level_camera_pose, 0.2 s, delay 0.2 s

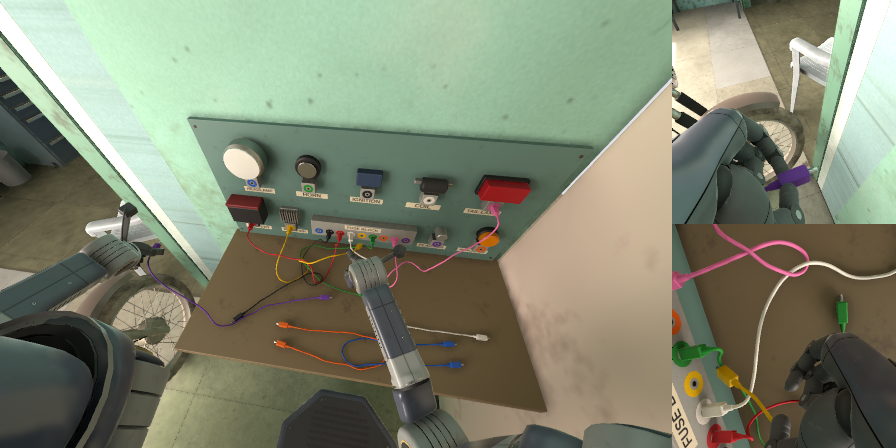R 51 642 409, -35 38 85, 37 90 -25, 12, tips 16 28 107, 17 66 107, 6 43 71, -10 41 63, -21 39 57. L -515 579 389, 16 85 50, 98 -10 -15, 2, tips 19 -33 108, 19 -56 109, 7 -45 63, -10 -44 55, -22 -42 50. Base. Camera 757, 0 76 65, 100 0 0
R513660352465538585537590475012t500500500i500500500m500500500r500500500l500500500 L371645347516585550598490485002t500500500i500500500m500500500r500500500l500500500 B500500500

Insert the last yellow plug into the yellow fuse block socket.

R511662357464537586536590476032t500487502i498513502m500500504r500500502l500500502 L371645347516585550598490485000t502483491i504518487r500500499
